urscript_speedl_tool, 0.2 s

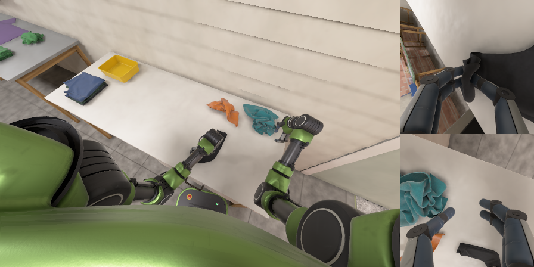R 457 699 370, 0 100 0, -8 0 -100, 45, tips 0 -32 145, 12 31 147, -12 31 147. L -40 800 289, -70 71 -5, 71 70 5, 6, tips 0 11 144, 12 -13 146, -12 -11 147. Base. Camera 1645, 0 88 48, 100 0 0

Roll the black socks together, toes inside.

speedl(in_tool([0.000, 0.000, 0.000, 0.00, 0.00, 0.00]), a=5) # right
rq_move(164) # right
set_thumb([0.000, 0.000, 0.000]) # right
set_index([0.000, 0.000, 0.000]) # right
set_middle([0.000, 0.000, 0.000]) # right
speedl(in_tool([0.002, 0.003, -0.007, -0.18, 0.01, -0.01]), a=5) # left
rq_move(164) # left
set_thumb([0.000, 0.064, 0.004]) # left
set_index([0.000, -0.053, 0.001]) # left
set_middle([0.000, -0.061, 0.001]) # left
set_base([0.000, 0.000, 0.00])
